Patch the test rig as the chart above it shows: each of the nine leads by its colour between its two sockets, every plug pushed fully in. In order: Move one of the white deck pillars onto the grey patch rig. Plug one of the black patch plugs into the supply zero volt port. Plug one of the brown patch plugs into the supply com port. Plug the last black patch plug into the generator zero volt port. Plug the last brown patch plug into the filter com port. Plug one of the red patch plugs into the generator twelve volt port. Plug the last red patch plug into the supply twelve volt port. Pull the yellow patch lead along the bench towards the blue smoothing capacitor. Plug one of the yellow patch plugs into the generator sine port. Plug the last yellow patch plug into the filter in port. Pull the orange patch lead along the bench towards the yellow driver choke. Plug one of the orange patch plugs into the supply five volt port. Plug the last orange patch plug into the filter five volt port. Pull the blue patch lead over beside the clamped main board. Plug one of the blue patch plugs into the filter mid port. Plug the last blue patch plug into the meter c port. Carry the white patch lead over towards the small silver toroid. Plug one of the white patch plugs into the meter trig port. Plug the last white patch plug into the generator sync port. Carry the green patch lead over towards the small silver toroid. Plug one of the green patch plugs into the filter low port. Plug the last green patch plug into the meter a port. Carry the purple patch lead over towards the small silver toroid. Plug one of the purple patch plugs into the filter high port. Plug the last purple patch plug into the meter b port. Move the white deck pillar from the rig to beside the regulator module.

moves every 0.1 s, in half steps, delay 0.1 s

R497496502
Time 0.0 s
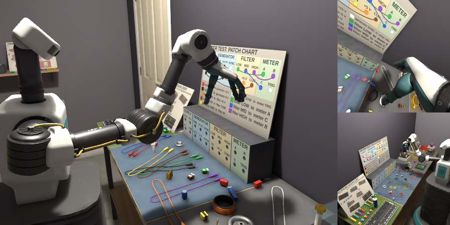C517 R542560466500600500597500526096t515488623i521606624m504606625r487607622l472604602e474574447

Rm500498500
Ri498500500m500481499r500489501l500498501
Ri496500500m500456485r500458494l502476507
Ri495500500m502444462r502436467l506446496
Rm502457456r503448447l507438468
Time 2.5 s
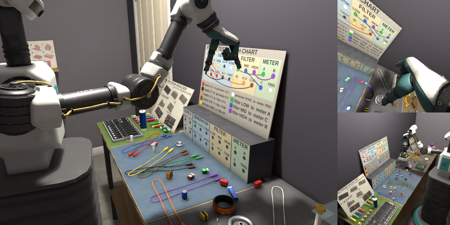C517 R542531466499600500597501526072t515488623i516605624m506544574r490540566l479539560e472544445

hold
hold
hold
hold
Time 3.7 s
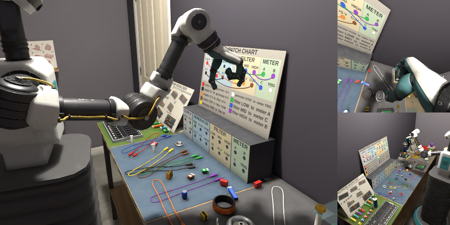C517 R543546451502600507600497506040t516508619i515582616m506544574r490540566l479539560e471559442

R479572418506526498500t501511490i502490495
R475568416506526498500t499502499i500499500
R473566416506526498500t500512497i501491497m500500498r500501498l500500498
R470562413508526497500t500504499i500498499m501500500r500501500l501500500
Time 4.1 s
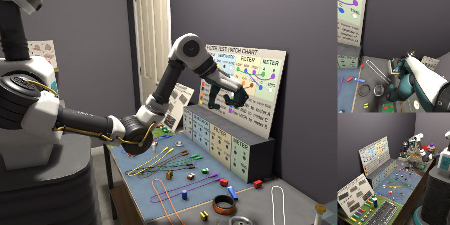C517 R539561434506599512599495488026t516518608i517574608m506544574r490540566l479539560e467576435

R469562411508524497500t500503499i500498500m500500501
R467562412508524497500t501503499i501495499m500499500r500500501l501500500
R464562415507524500500t501512496i502486495m500500497r500500497l500500498
R462564419507524500500t500499500i500501501m500500499r500499500l499500500
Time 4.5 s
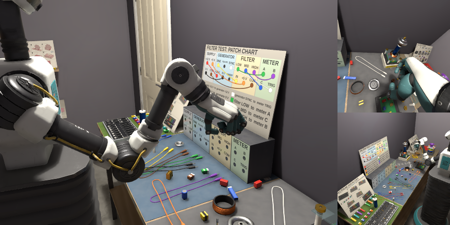C517 R533574416511598516596494471016t517525606i517568606m506543574r490541566l479539559e462592423

R462566421507524500500i499506502m500500501r500500501l500500501
R458572427507528502500m500500502
R454574432506530505500
R450576435505530506500
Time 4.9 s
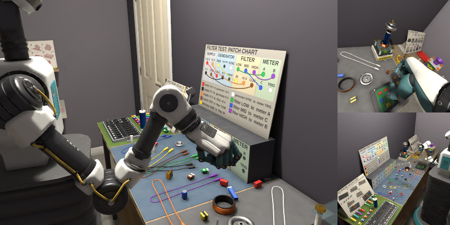C517 R526589401513597519589497454019t517523606i517570607m506543574r490540566l479539560e452605406

R448574436504530505500
R446572440502532503500
R440572442502532503500
R438566446502530503500
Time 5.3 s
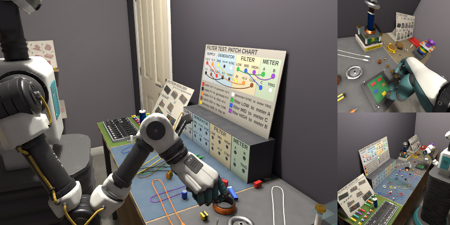C517 R516604388514597519577501436019t517523606i517571607m506543574r490540566l479539560e437613389

R439560448501530504500
R450546460500524503500
R463534473498518501500
R478518487
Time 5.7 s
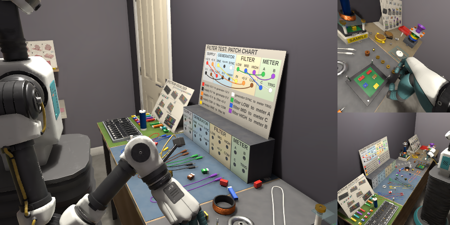C517 R505615378516597517564503423019t517523606i517571607m506543574r490540566l479539560e420616376

hold
hold
hold
hold
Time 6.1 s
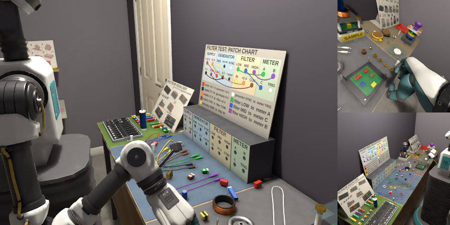C517 R503617377516597516562503422019t517523606i517571607m506543574r490540566l479539560e416616373

hold
R501494504
hold
hold
hold
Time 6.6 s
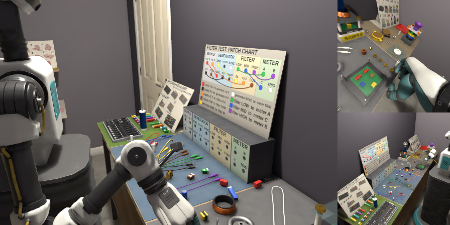C517 R503617377516597516562503422019t517523606i517571607m506543574r490540566l479539560e417616374

hold
B501504502
B502510505
B503518509
B504526514
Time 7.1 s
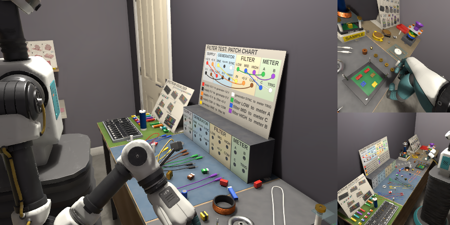C517 R504617379516597516563503422019t517523606i517571607m506543574r490540566l479539560e417616376

B506533518
B507540521
B508546524
B509552527
